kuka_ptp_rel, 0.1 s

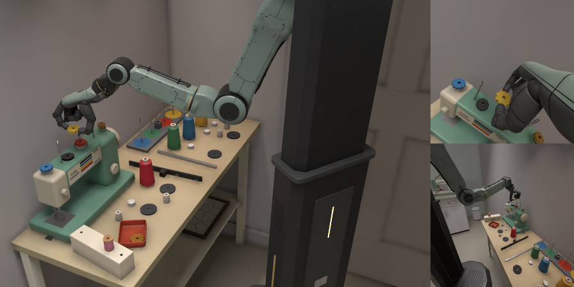R joints -49 14 94 5 -62 7, 461 507 300, -2 23 -97, 71 69 15, 19, tips 22 30 129, 23 82 130, 8 54 76, -14 52 67. Torso joints 841. Base. Camera -918 764 1102, 74 -41 -54, -48 -88 0

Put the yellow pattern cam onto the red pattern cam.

PTP_REL {A1 2.50, A2 1.89, A3 -2.46, A4 5.21, A5 -2.62, A6 -5.89}
GRIP(3.3)
